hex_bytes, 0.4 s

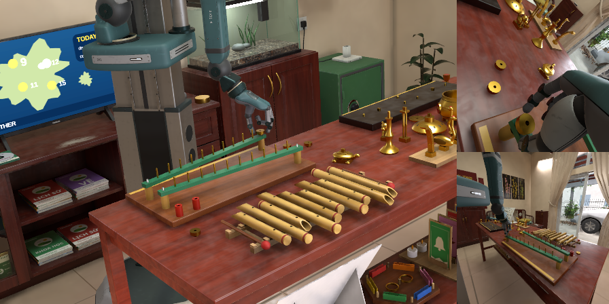R 37 680 1950, 0 100 0, 95 0 -32, 18, tips 7 23 124, 25 68 126, 7 44 73. Base. Camera 1551, -4 36 93, 100 10 0

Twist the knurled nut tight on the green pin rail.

800800800800800800FEF8498A97F77D27547E4800800800800800800
